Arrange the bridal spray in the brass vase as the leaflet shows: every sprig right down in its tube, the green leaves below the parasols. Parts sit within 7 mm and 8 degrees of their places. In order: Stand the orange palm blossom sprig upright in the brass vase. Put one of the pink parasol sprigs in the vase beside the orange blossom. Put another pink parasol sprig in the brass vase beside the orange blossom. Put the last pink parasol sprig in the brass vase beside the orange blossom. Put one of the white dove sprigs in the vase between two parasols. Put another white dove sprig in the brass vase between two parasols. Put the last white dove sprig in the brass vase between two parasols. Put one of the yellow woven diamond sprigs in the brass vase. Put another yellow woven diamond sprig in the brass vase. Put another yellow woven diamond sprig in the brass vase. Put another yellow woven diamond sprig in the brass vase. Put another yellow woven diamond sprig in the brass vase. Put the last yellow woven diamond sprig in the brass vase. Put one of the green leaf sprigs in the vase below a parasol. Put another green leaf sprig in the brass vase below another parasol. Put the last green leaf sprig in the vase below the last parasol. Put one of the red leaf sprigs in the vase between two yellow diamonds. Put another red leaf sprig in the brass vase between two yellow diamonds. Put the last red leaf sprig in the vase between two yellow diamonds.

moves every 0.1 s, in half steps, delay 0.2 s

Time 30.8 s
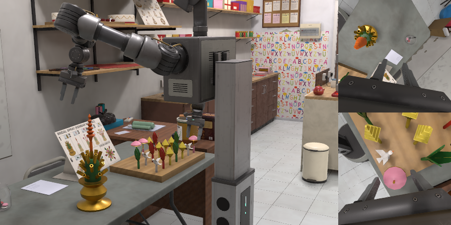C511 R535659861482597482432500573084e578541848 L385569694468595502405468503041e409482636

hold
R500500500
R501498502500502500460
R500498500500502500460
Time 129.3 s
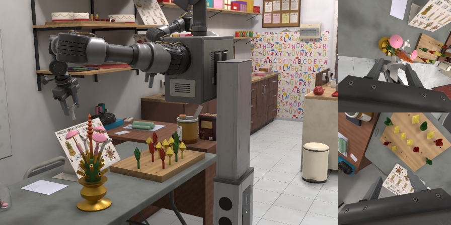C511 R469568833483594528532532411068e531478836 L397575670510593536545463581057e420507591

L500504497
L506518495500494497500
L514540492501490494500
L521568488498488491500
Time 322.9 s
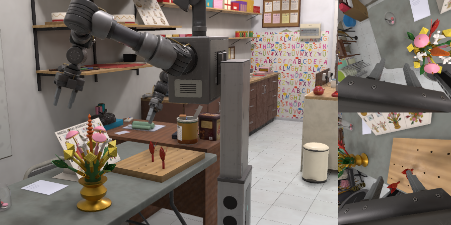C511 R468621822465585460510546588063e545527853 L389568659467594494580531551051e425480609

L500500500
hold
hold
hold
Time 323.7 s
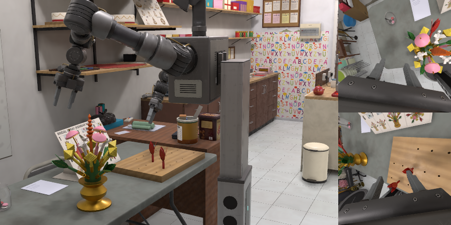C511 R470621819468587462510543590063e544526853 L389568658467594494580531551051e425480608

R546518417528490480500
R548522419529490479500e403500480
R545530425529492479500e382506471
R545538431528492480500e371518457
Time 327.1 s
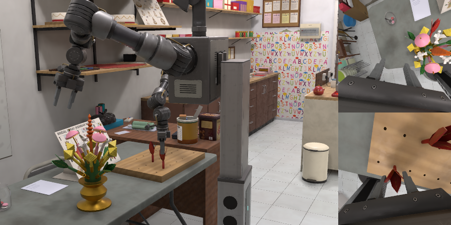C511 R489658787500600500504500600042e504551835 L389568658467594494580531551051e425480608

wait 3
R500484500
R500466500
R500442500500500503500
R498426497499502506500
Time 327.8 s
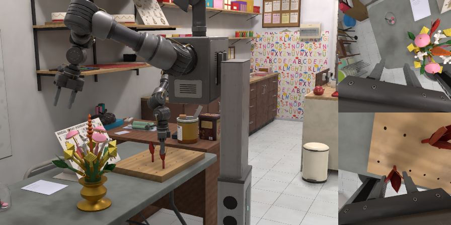C511 R489657787500600500504500600042e504550836 L389568658467594494580531551051e425480608

R487416480497504515500e500448516
R477416462494506525500e495456509
R469426445489506532500e498476504
R465440436487506536500e495496497
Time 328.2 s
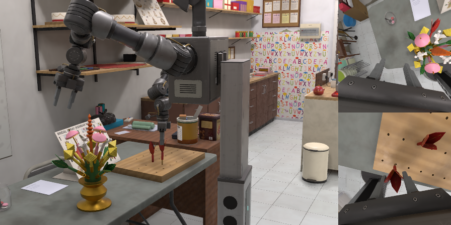C511 R488642786494600499505501600042e504541839 L389568658467594494580531551051e425480608

R462452430487506536500
R464460426486506534500
R466462422485506535500
R468464418485506535500
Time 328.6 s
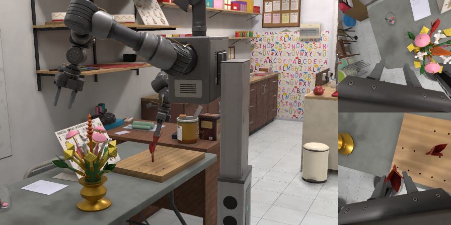C511 R481629773470595493508510599042e502539838 L389568658467594494580531551051e425480608

R470466411485506535500e444528445
R470466401485508535500e428526429
R473470396486508531500e440544425
R478476392488510527500e465576423
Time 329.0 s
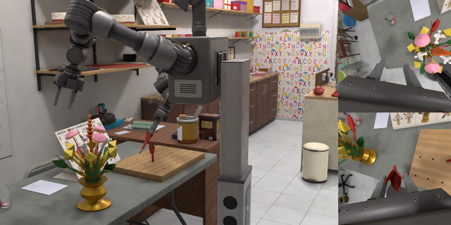C511 R474622756447583485509523597042e493545830 L389568658467594494580531551051e425480608

R482484391489510524500e470590411
R488490392491510520500e470588398
R491496389492510516500e474580387
R491504389494510512500e481574383
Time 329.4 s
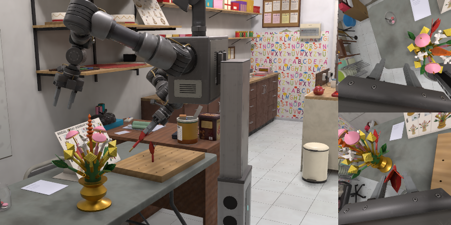C511 R468617734430570483510533594042e483558813 L389569658467594494580531551051e425480608

R491512389496510511500e487562380
R489520396496510508500e490548385
R478528415496508508500e483518401
R464536439498506507500
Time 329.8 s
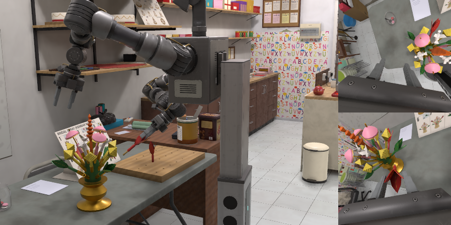C511 R466618711423562486514538591042e479574789 L389568658467594494580531551051e425480608

R458536467498502504500
R459530487
R468522498
R478518497
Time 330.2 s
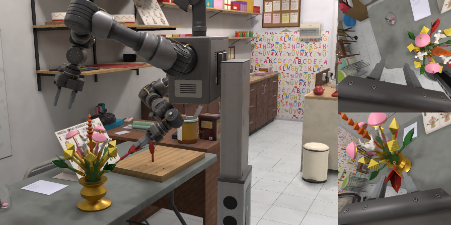C511 R459624697419557489516541590042e475575772 L389568658467594495580531551051e425480608

R489508499
R496502501
hold
hold
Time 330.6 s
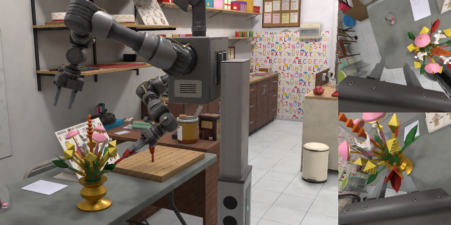C511 R454628697419558488516541590042e472572770 L389568658467594494580531551051e425480608

hold
R499504498
R496506498
R493506498
R492506499
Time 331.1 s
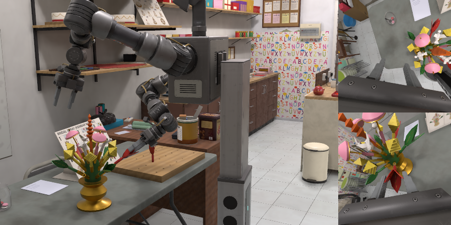C511 R454629697419558488516541590042e472571770 L389568658467594494580531551051e425480608

R492506499
R492506499
R492506499
R490506497
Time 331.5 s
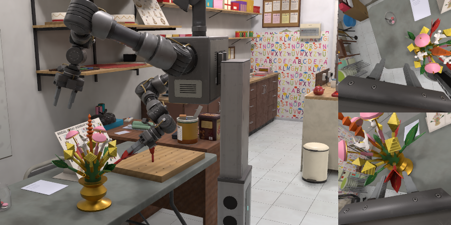C511 R452630697419558488516541590042e471570769 L389568658467594495580531551051e425480608

R490506497500500500500
R492506499
R492506499
R492506499
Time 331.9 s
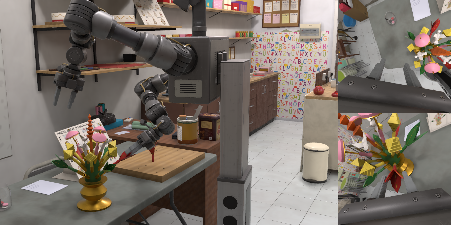C511 R450631696419557488516541590042e470569768 L389568658467594494580531551051e425480608

R492506499
R492506499
R492506499
R492506499
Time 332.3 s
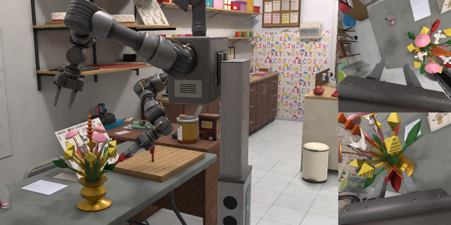C511 R448633696419557488516541590042e469567767 L389568658467594494580531551051e425480608

R492506499
R492506499
R492506499
R492506499
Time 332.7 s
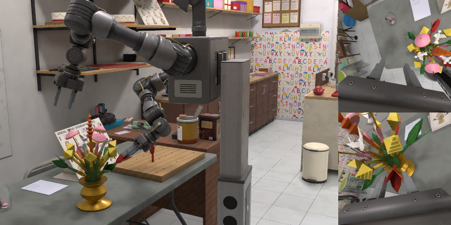C511 R446634696419557488516541590042e468566766 L389568658467594494580531551051e425480608

R494504499
hold
hold
R497502500
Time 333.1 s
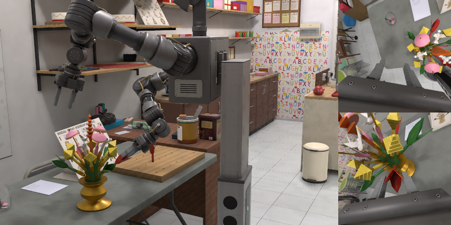C511 R445635695419557488516541590042e468565765 L389568658467594494580531551051e425480608

hold
hold
hold
R500500500
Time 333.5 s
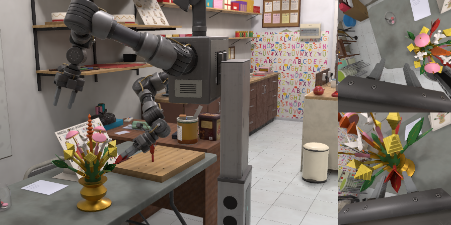C511 R445635695419557488516541590042e468566765 L389568658467594494580531551051e425480608

hold
hold
hold
R500500500500500500515
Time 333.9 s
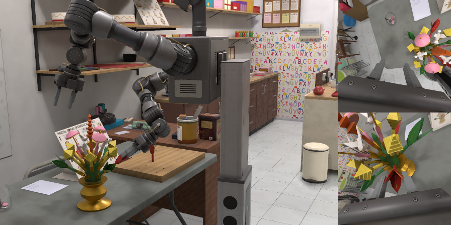C511 R445635695419557488516541590042e468566765 L389568658467594494580531551051e425480608

hold
hold
hold
hold
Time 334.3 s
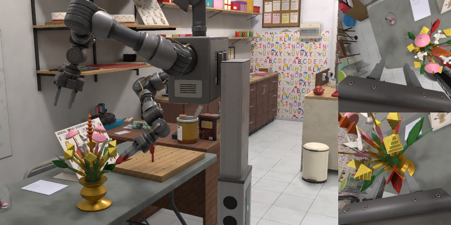C511 R445635695419557488516541590057e468566765 L389568658467594494580531551051e425480608

R507494502
R517488505
R533478507
R550466509e513520523
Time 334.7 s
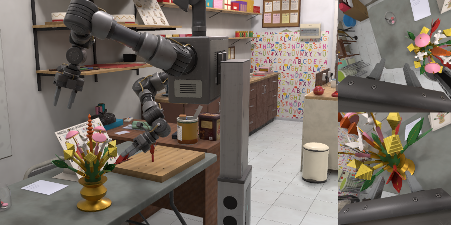C511 R446634696419557488516541590057e468566766 L389568658467594495580531551051e425480608

R563456519502500499500e519524533
R569452532503498498503e526532546
R562458555505496493500e531526568
R547468585508496491506e532510595
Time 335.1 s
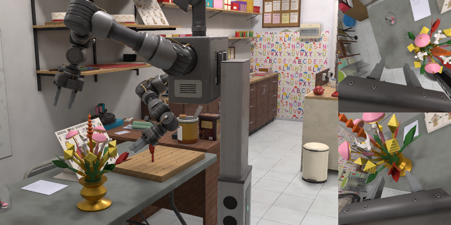C511 R457626698420558488516540590057e471570771 L389568658467594495580531551051e425480608

R529478607511494488500e531488616
R517486614510494487500e534470626
R508492616510494487500e538456628
R505496616510494487500e544442626
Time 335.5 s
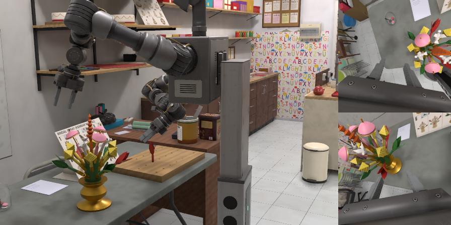C511 R466620717425565489515533593063e478573790 L389568658467594495580531551051e425480608

R504498614510492487500e552434623
R503498616511492488500e555422614
R501500614511494488500e565428604
R500504615510494490500e600452600
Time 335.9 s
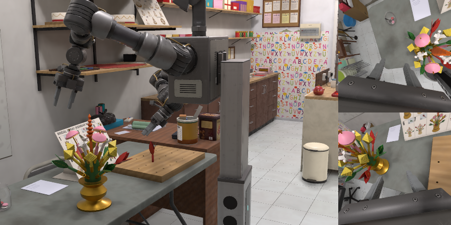C511 R468619741432573490513525596063e488561817 L389568658467594495580531551051e425480608

R501506614509494493500e646488596
R505508619512494493500e664500584
R504510617511496494500
R503512616510496497500
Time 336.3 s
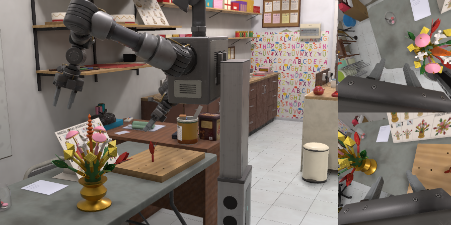C511 R468620765438578493510517598063e509552838 L389569658467594495580531551051e425480608

R503516613510496497500
R503520613510496497500
R502528611510496500500
R503536610510498500500
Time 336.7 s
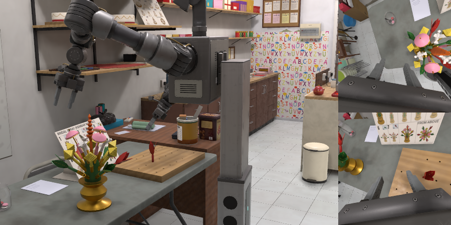C511 R469623790440580497507509599063e538548849 L389568658467594495580531551051e425480608

R503544600508498501500e542486505
R503550584507498499500
R500554561507498499500
R501550533
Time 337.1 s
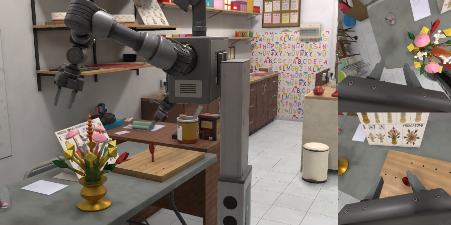C511 R470631812441581500504503600063e551543851 L389568658467594494580531551051e425480608

R500536513
hold
hold
hold
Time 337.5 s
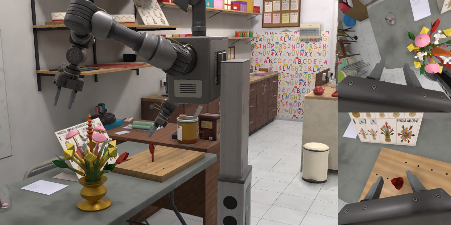C511 R469640818441581502504500600063e552546851 L389568658467594494580531551051e425480608

R501500502
R501506502
R504530502
R508554501
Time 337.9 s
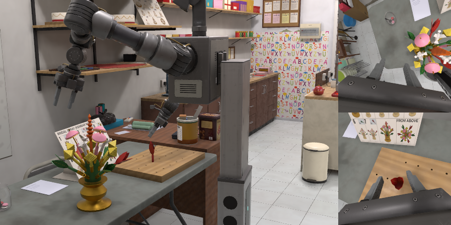C511 R470640818441581502504500600063e552546850 L389568658467594494580531551051e425480608

R507564499
R503560500
R500546500
R502532499e484518492
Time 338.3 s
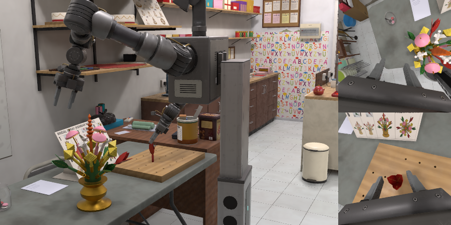C511 R471651819441581502504500600063e550552849 L389568658467594494580531551051e425480608

R502516499
R500504500
hold
R500500500502500499460
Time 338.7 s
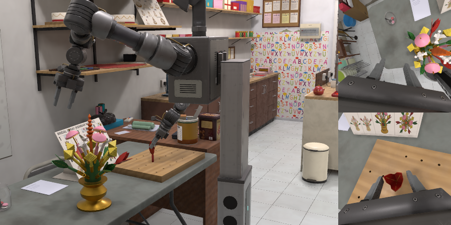C511 R471657819441581502504500600063e547556847 L389568658467594494580531551051e425480608

R500498500502500499460
R499498498500500500460
R500500500500500500460
R500500500500500500460
R500500500500500500490
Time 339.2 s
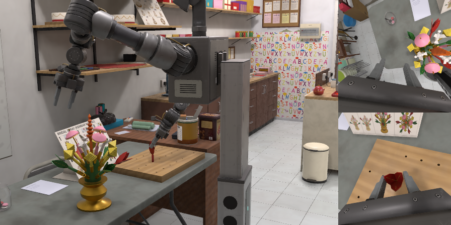C511 R471657818441581502504500600043e547556847 L389568658467594494580531551051e425480608

R500500500500500500490
R500500500500500500490
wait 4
R500486500
R500468500
R500446500
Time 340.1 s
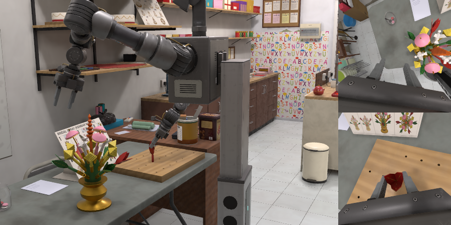C511 R471657818441581502504500600042e547556847 L389568658467594494580531551051e425480608

R501430502
R497414510498498497500
R492406519497496492500
R486408534497496490500
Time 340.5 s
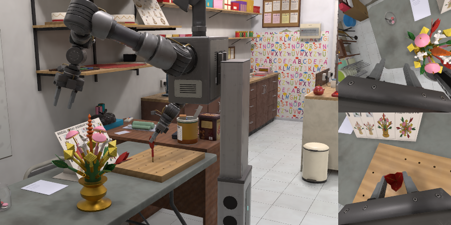C511 R471647819441581503504500600042e551550849 L389568658467594494580531551051e425480608

R481416546497496487500
R474424557495494484500
R467428562493494482500e478454507
R464430564493494482500e463458504
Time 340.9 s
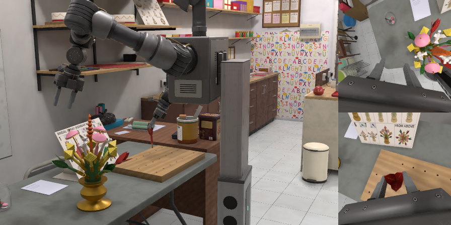C511 R468628825446584499501502600042e554537852 L389568658467594494580531551051e425480608

R460432562495494481500
R456434560494494479500
R456432553494494477500
R454430545493494475500
